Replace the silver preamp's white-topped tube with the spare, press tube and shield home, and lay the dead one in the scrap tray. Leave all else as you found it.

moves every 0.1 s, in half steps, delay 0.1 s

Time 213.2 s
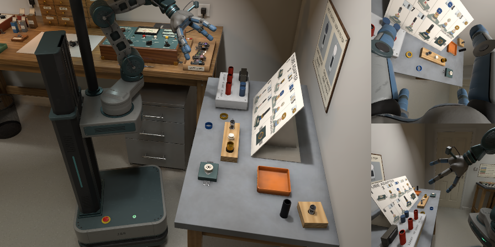C538 R513653586564560452447489416160t500407658i593500658m500593658r407500658e409631612

hold
R500494500
R500480500e500482500
R500464500e500464500
R500454498e500456500
R500452498e502456502
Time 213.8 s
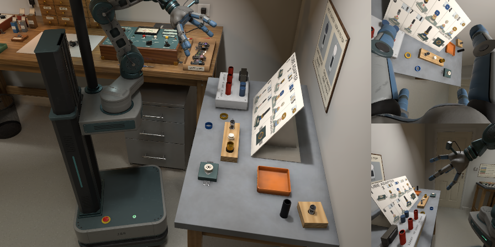C538 R513646586564560452447489416160t500407658i593500658m500593658r407500658e409625612

R500456500e500458500
R500468500e496460498
R500486500e496478498
hold
hold
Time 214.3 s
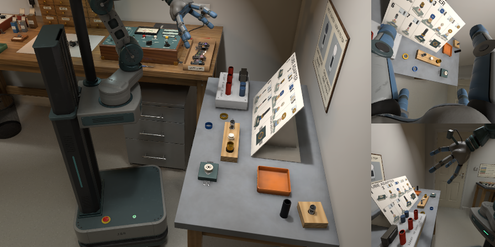C538 R513640586564560452447489416160t500407658i593500658m500593658r407500658e409617612

hold
hold
B500500499
B500500495
B500500488
B500500481
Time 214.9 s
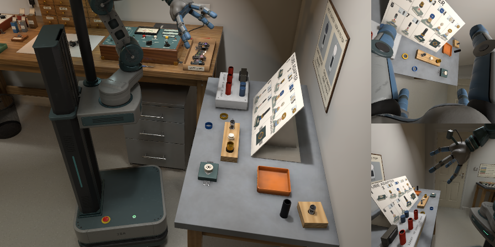C538 R513639585563560451446489417160t500407658i593500658m500593658r407500658e410617612

B500500476
B500500471
R500500498 B500500465
B500500460
B500500455
